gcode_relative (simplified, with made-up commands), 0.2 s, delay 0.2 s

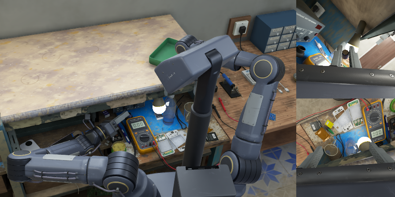R 442 -54 265, 0 0 -100, 0 100 0, 110. L 462 173 125, 58 -79 19, -66 -32 68, 15. Camera -666 215 1230, 74 -9 -67, -9 -100 4

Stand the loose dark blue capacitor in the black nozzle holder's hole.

T2 G91 G1 X13.4 Y-1.7 Z-5.4 A4.7 B-0.4 C1.8 S9.1
